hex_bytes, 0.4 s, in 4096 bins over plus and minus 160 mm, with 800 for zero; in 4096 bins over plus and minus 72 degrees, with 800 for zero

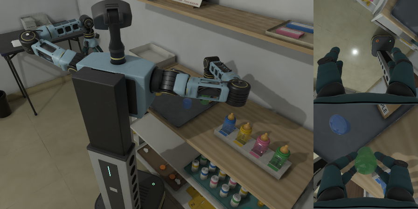R 288 750 1016, -1 100 0, 100 1 3, 34, tips 19 -25 130, 19 26 130, -19 26 130, -19 -26 130. L -392 603 1219, 0 100 0, 94 0 -34, 112, tips 19 66 131, 19 -66 131, -19 -66 131, -19 66 131. Base. Camera 893, 0 62 78, 100 0 0

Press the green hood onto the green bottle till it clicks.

529BCB718800800800D39800800800800800800800800800800800800800800800800800800000800800800800800800800800800800800800800800800
